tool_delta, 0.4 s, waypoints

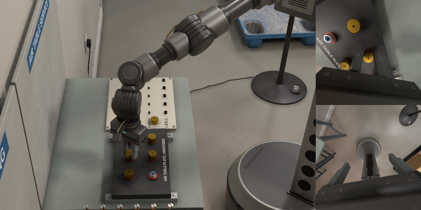R 426 851 1985, 0 100 0, 60 0 80, 110. L -84 1167 1201, 0 100 0, -83 0 56, 28. Camera 2088, 0 63 78, 100 -1 0

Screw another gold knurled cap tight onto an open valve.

R500500500 L500500501500500569491
